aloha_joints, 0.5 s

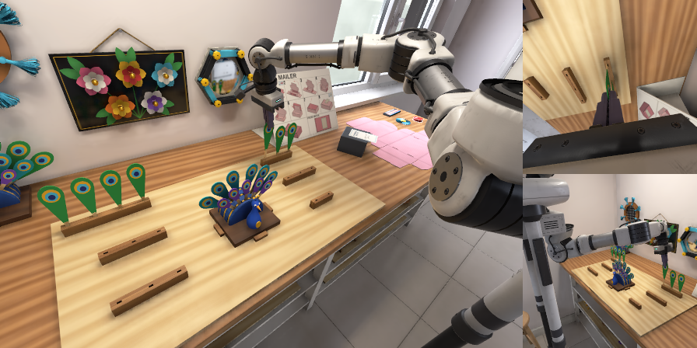R joints 51 104 -100 87 -87 89 -54, 806 -130 183, 1 -24 -97, 100 -1 1, 1. Torso joints 628. Base. Camera 235 367 527, 61 -52 -59, -60 -80 8
[0.882, 1.810, -1.746, 1.520, -1.523, 1.545, -0.947, 0.01, 0.628, 0.000, 0.000, 0.000]

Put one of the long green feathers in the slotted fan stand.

[1.121, 1.727, -1.581, 1.678, -1.324, 1.478, -1.012, 0.00, 0.628, 0.000, 0.000, 0.000]
